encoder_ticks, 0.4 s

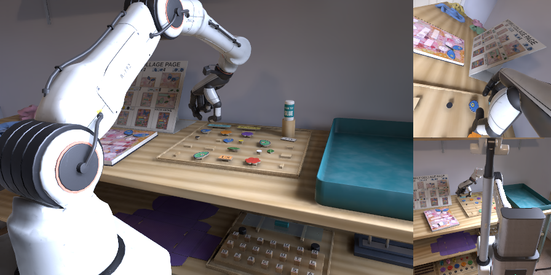R joints -15 46 62 19 75 -107, 717 309 53, 1 0 -100, 8 100 1, 22, tips 24 36 155, 24 97 157, 9 62 105, -14 57 94, -30 55 85. Torso joints 401. Base. Camera -88 -465 353, 69 66 -31, 68 -73 -4
1883,2577,2751,2260,2900,826,22,24,36,155,24,97,157,9,62,105,-14,57,94,-30,55,85,401,0,0,2048

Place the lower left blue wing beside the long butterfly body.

1881,2572,2771,2270,2883,824,21,24,36,155,24,97,157,9,62,105,-14,57,94,-30,55,85,401,0,0,2048
